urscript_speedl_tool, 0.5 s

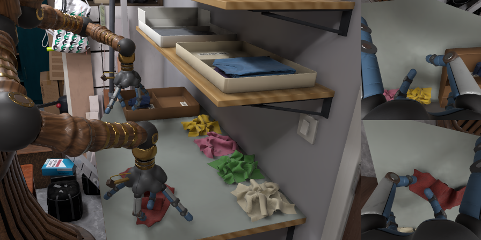R -90 719 880, 1 100 5, 33 -5 94, 34, tips 0 -28 178, 145 0 158, 0 26 178, -144 0 159. L -235 609 1520, 0 100 0, -84 0 54, 44, tips 0 31 179, 145 0 159, 0 -32 179, -146 0 157. Camera 1552, 1 41 91, 100 -3 0

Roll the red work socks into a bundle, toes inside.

speedl(in_tool([0.000, 0.000, 0.029, 0.08, -0.01, 0.00]), a=5) # right
rq_move(205) # right
set_thumb([0.000, 0.000, 0.000]) # right
set_index([0.000, 0.000, 0.000]) # right
set_middle([0.000, 0.000, 0.000]) # right
set_ring([0.000, 0.000, 0.000]) # right
speedl(in_tool([0.000, 0.001, 0.000, 0.00, 0.00, 0.00]), a=5) # left
rq_move(198) # left
set_thumb([0.000, 0.000, 0.000]) # left
set_index([0.000, 0.000, 0.000]) # left
set_middle([0.000, 0.000, 0.000]) # left
set_ring([0.000, 0.000, 0.000]) # left
